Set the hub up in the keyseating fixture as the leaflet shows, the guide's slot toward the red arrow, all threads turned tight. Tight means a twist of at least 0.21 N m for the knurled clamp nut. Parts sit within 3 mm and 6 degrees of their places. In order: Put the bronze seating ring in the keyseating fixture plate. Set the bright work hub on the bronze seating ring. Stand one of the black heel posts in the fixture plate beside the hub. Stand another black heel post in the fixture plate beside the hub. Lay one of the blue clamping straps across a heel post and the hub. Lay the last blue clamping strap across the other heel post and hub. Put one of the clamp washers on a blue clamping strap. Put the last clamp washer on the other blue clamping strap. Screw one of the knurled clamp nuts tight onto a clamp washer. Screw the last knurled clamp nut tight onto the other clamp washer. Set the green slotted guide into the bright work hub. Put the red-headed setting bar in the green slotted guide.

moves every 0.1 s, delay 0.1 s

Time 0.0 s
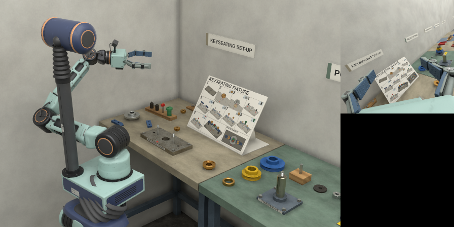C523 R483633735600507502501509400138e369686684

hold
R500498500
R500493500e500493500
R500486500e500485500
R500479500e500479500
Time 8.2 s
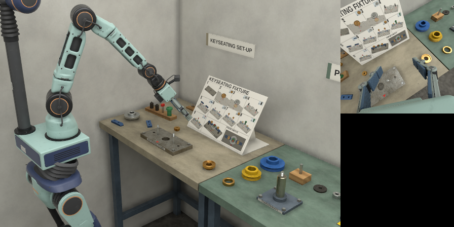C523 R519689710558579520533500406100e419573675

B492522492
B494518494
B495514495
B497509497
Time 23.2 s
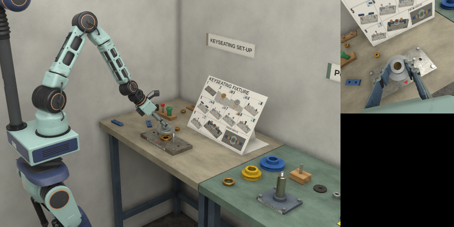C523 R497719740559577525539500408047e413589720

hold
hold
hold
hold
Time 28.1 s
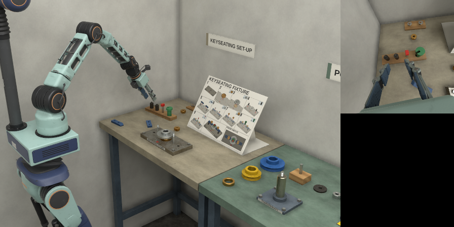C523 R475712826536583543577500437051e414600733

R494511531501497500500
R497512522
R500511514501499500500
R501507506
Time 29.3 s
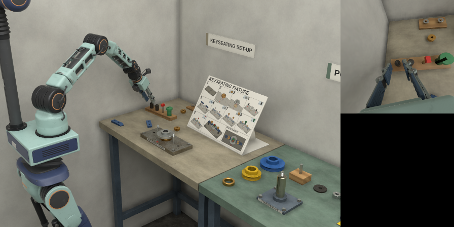C523 R474723842533583545580501440035e418617743

R505512505
R503509504500500499500
R502507503
hold
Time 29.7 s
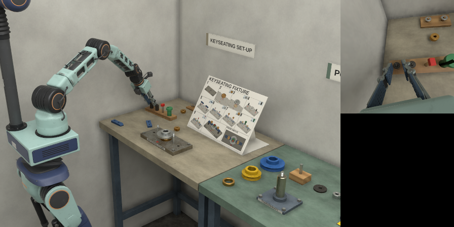C523 R476728844533583545580500440031e420623745

hold
R500500500500500500480
hold
hold
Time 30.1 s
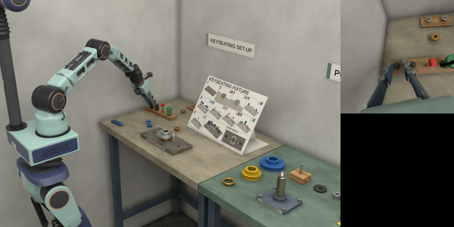C523 R476729844534583545580500440026e420624746

hold
hold
hold
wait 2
R500489500
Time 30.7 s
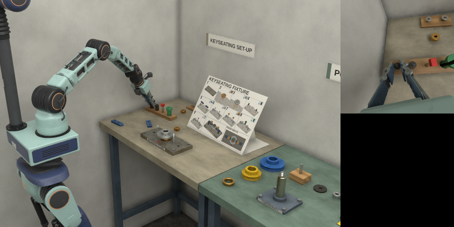C523 R476729844534583545580500440021e420624746

R500478498
R503469490500504500500
R507469478500509500500
R512476463500513500500
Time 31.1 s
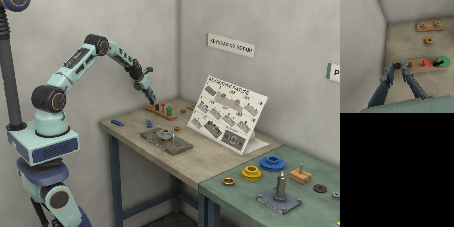C523 R477719841536583543577500437021e419618744

R516485450499516500500
R518491444499519500500e478475492
R518493443499522500500e476480496
R518494443499524500500e477485498
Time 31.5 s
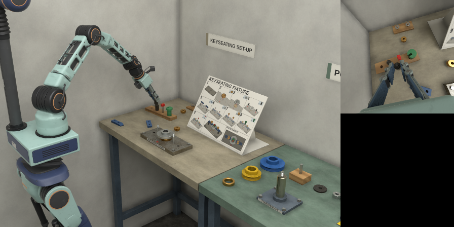C523 R485712816546583531555500417021e409602738

R518494443499524500500e480489500
R519494442499526500500
R518493442499527500500
R517494443499527500500
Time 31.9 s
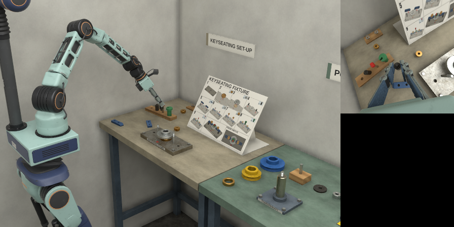C523 R492710794554583514525500403021e403599737

R518494442499527500500
R518494442499527500500
R518494442499527500500
R517494443499527500500e504505503
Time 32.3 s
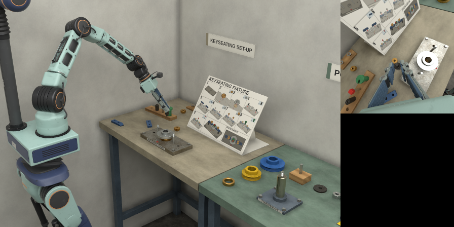C523 R501707765554583489480500402021e402597736

R517494444499525500500
R517494443498524500500
R517495442499523500500
R517499444499522500500
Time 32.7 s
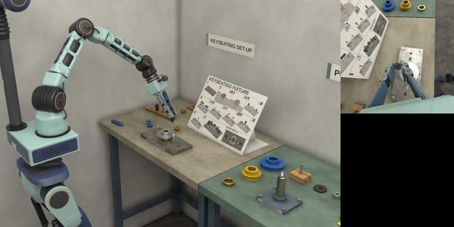C523 R507705743547583471449498414021e405598736

R516505448499519500500
R512517461499516500500
R507529474500513499500
R503532489500509499500e513525514
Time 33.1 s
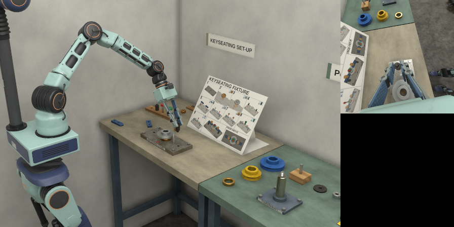C523 R513712722536583458426498433021e416605736

R500529497499507500500
R500523501500504500500
R500518500500502500500
R500508500
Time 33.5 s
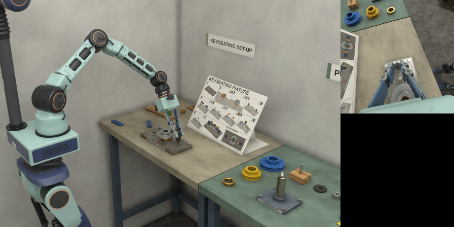C523 R514722721533583455421497438021e420613740

hold
hold
hold
R499500500
R499502500501500499500
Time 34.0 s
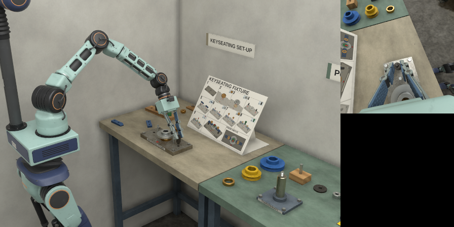C523 R514723722533583455421497438021e420614740

R499504501
R499504501
R499505500
R500505500500500499500
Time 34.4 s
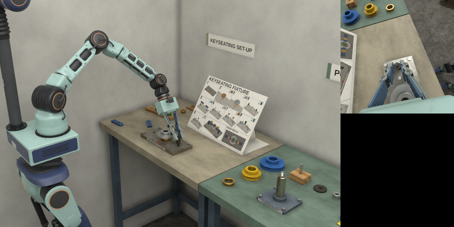C523 R513725722533583456421499438021e420614741

R500505500
R500505500
R499505500
R500505500
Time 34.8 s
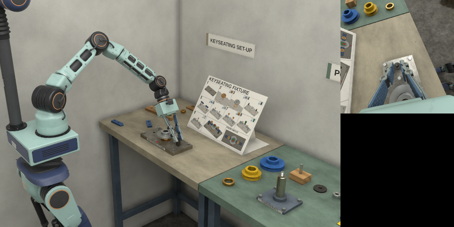C523 R513727722534583456421499438021e420615742

R500504500
R500503500
hold
hold
R500501500500500500510
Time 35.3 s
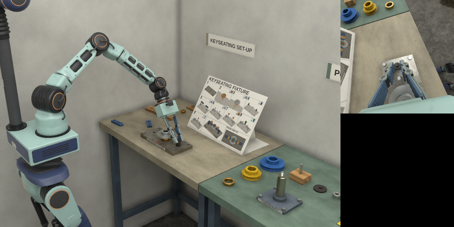C523 R513728722534583456421500438021e420616742

R500500500500500500509
hold
hold
hold
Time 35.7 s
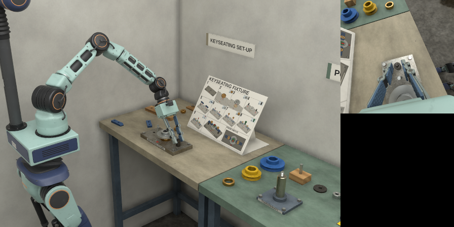C523 R513728722534583456421500438030e420616742

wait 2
R498491503
R495480507500499500503
R492470516500496500500
R490466526500492500503
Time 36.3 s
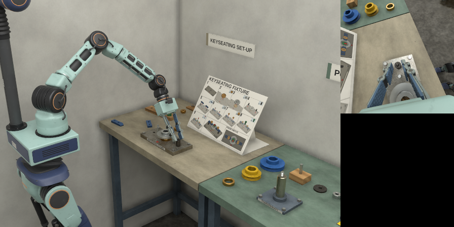C523 R512723724535583456422500437033e417611741

R488468539499486500500
R485474546499482499503e470484501
R482483553499478499500e469488503
R482491555499476499503e473491503
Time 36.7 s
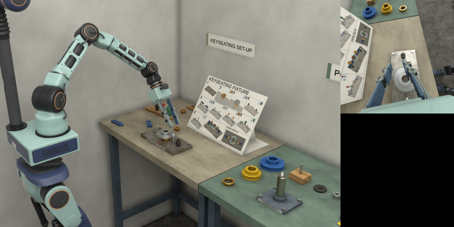C523 R506710742545582465439500421038e404603741

R482497556499475499500
R482499557500473498503
R481500557500472498500
R480500557500471498503
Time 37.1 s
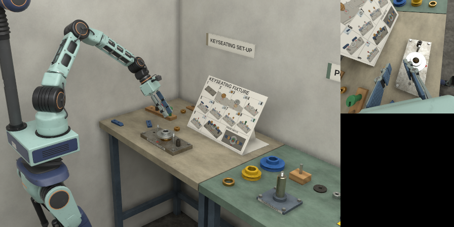C523 R498708767557581485474500403044e395600741

R481500556500472498500
R481500557501472499503
R481500557501472499500
R481500557502473498500
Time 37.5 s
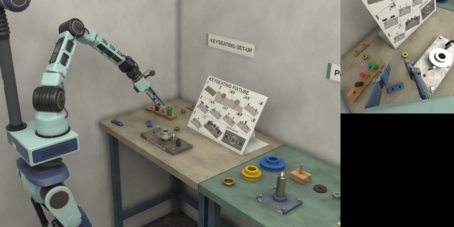C523 R489708792560579510517500401050e393599740

R481502555502476499500
R481504554501478499500
R485508548501482499500
R486512541501486500500e509514509
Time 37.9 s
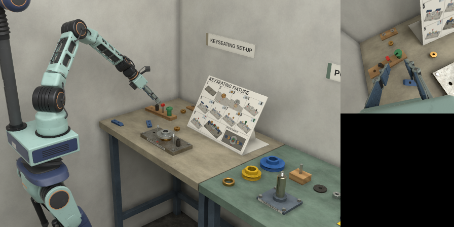C523 R482709813556578529547500412050e396600741

R490515532501490500500
R493516525501492500500
R499515517
R503512510501499500500
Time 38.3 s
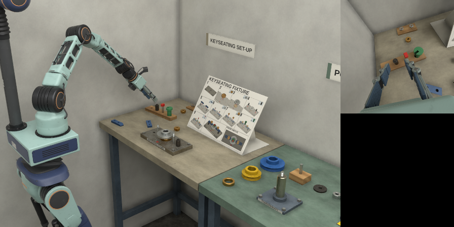C523 R477716829550577539562500421050e401609746

R502507504
R501502501
hold
hold
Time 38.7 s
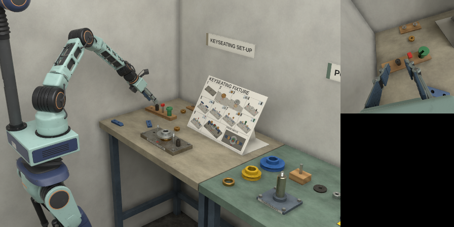C523 R478718831550577540562501421050e401611747

R503506502500500500495
R507511504500500499487
R509515506
R509515507500500500492
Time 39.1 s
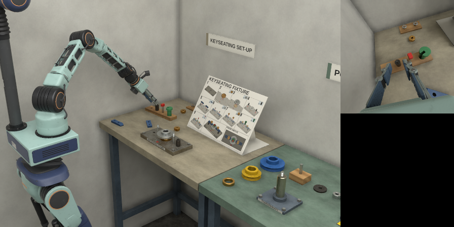C523 R480722832550577540562500421037e402613748

R508514506
R507512505
R504509504
R504506503
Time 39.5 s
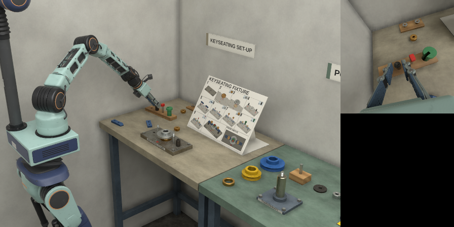C523 R483727835550577540562500421031e406620751

hold
R501501500
hold
R500500500500500500480
hold
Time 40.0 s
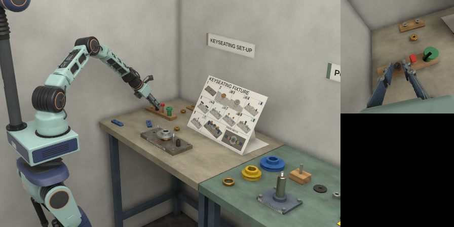C523 R484728835550577540562500421031e407622751

hold
hold
hold
hold
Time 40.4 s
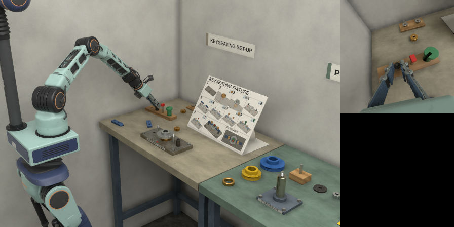C523 R484729835550577540562500421021e407622751

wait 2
R500489500
R500478498
R499470488500503500500
R499470476500508500500
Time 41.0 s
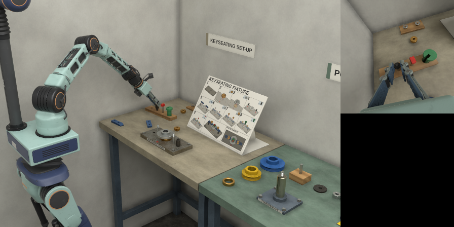C523 R484722834551577539561500421021e406615748

R498480460500512500500
R499493446500516500500
R499500438500519500500
R498501438499520500500
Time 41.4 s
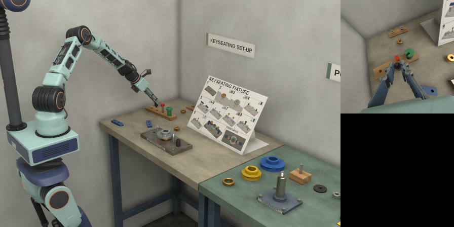C523 R483716819556577532548501412021e397607746

R499501439499521500500
R499502438499522500500
R499502439499520500500e475500502
R499502441499519499500e479501502
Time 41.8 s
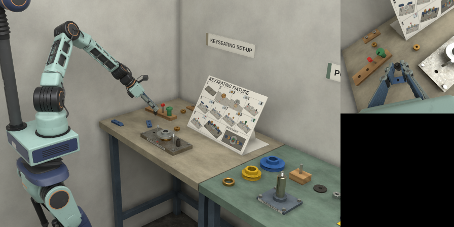C523 R482716789563577511516501401021e382603746

R498503445499516499500e486500500
R499504452499513500500e491499500
R499506461499510500500
R499509471499507500500
